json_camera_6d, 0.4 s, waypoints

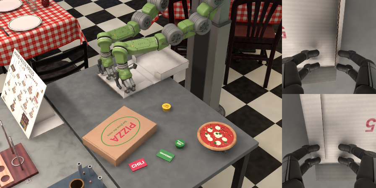R -202 -111 2099, 1 76 65, 58 52 -62, 43, tips 18 -29 131, 18 30 131, -18 30 131, -18 -30 132. L -84 -22 1964, 10 83 55, 58 40 -71, 43, tips 19 28 131, 18 -31 131, -18 -31 131, -18 27 129. Base. Camera 1241, -3 -77 -63
{"right": {"position": [-0.202, -0.111, 2.099], "rotation": [0.812, -0.387, 0.437, 0.583, 0.524, -0.621], "gripper": 0.043, "thumb": [0.018, -0.029, 0.131], "index": [0.018, 0.030, 0.131], "middle": [-0.018, 0.030, 0.131], "ring": [-0.018, -0.030, 0.132]}, "left": {"position": [-0.084, -0.022, 1.964], "rotation": [0.809, -0.390, 0.440, 0.579, 0.397, -0.712], "gripper": 0.043, "thumb": [0.019, 0.028, 0.131], "index": [0.018, -0.031, 0.131], "middle": [-0.018, -0.031, 0.131], "ring": [-0.018, 0.027, 0.129]}, "base": [0.000, 0.000, 0.000]}

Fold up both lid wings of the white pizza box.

{"right": {"position": [-0.213, -0.126, 2.110], "rotation": [0.812, -0.391, 0.433, 0.584, 0.539, -0.607], "gripper": 0.044, "thumb": [0.018, -0.030, 0.132], "index": [0.018, 0.029, 0.131], "middle": [-0.018, 0.030, 0.130], "ring": [-0.018, -0.029, 0.132]}, "left": {"position": [-0.078, -0.017, 1.957], "rotation": [0.812, -0.386, 0.438, 0.581, 0.460, -0.672], "gripper": 0.041, "thumb": [0.018, 0.028, 0.132], "index": [0.018, -0.031, 0.131], "middle": [-0.018, -0.030, 0.131], "ring": [-0.018, 0.026, 0.130]}, "base": [0.000, 0.000, 0.000]}
